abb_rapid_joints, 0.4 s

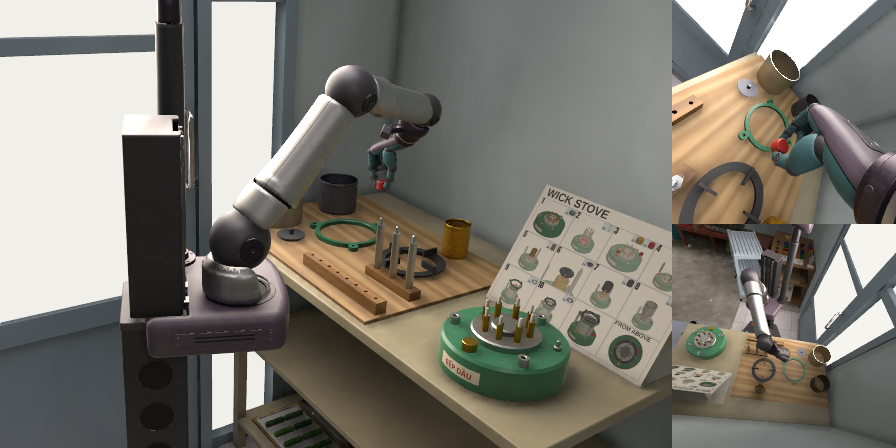R joints -18 40 28 69 20 67 -91, 458 401 208, 6 3 -100, -52 86 0, 9, tips 15 29 124, 15 62 125, 6 45 62, -10 43 56, -22 41 51. Torso joints 616. Base. Camera -76 -1256 776, 23 90 -37, 97 -22 6
MoveAbsJ [-17.6,39.5,27.9,69.1,20.4,67.3,-90.7], vmax, fine, tool0;
g_MoveTo 9.5;
Set_thumb [15.3,28.7,124.1];
Set_index [15.3,61.7,125.4];
Set_middle [6.1,44.8,62.4];
Set_ring [-9.9,42.9,56.0];
Set_little [-21.6,41.4,51.0];
Set_torso [616.1];
Set_base [0.0,0.0,0.0];

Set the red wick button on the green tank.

MoveAbsJ [-17.7,39.5,27.8,69.1,20.3,67.2,-90.6], vmax, fine, tool0;
g_MoveTo 0.0;
Set_thumb [16.2,42.8,119.6];
Set_index [17.4,46.7,120.5];
Set_middle [6.0,44.8,62.4];
Set_ring [-10.0,43.2,55.8];
Set_little [-21.2,41.4,51.0];
Set_base [20.3,-51.5,0.1];
